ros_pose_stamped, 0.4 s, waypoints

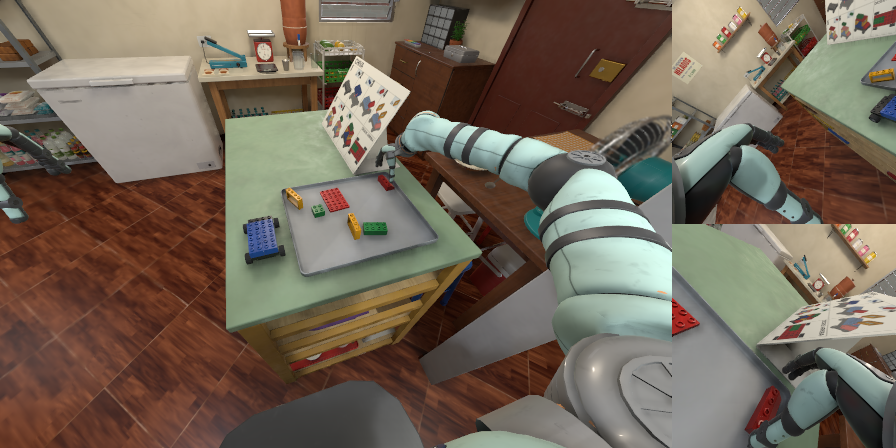R 673 -359 68, 0 0 -100, 100 4 0, 75, tips 13 -4 105, 17 83 105, 3 83 105. L 475 279 278, 0 0 -100, -100 0 0, 81, tips 13 10 103, 18 -89 104, 3 -89 105. Base. Head -17 41. Camera 143 -24 482, 63 -22 -74, -28 -96 4
right_pose: {position: {x: 0.6728, y: -0.3590, z: 0.0676}, orientation: {x: -0.693, y: -0.721, z: -0.002, w: 0.001}}
right_gripper: {position: 0.0751}
right_thumb: {thumb_x: 0.0127, thumb_y: -0.0043, thumb_z: 0.1046}
right_index: {index_x: 0.0173, index_y: 0.0834, index_z: 0.1054}
right_middle: {middle_x: 0.0035, middle_y: 0.0835, middle_z: 0.1052}
left_pose: {position: {x: 0.4747, y: 0.2789, z: 0.2776}, orientation: {x: 0.707, y: -0.707, z: 0.000, w: 0.001}}
left_gripper: {position: 0.0806}
left_thumb: {thumb_x: 0.0127, thumb_y: 0.0103, thumb_z: 0.1033}
left_index: {index_x: 0.0178, index_y: -0.0890, index_z: 0.1043}
left_middle: {middle_x: 0.0034, middle_y: -0.0895, middle_z: 0.1053}
base: {forward: 0.0000, left: 0.0000, turn_left: 0.000}
head: {pan: -0.289, tilt: 0.711}

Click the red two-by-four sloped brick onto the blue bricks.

right_pose: {position: {x: 0.6778, y: -0.3775, z: 0.0645}, orientation: {x: -0.676, y: -0.737, z: 0.002, w: 0.000}}
right_thumb: {thumb_x: 0.0124, thumb_y: -0.0044, thumb_z: 0.1045}
right_middle: {middle_x: 0.0034, middle_y: 0.0833, middle_z: 0.1052}
left_pose: {position: {x: 0.4747, y: 0.2788, z: 0.2775}, orientation: {x: 0.707, y: -0.707, z: 0.001, w: 0.002}}
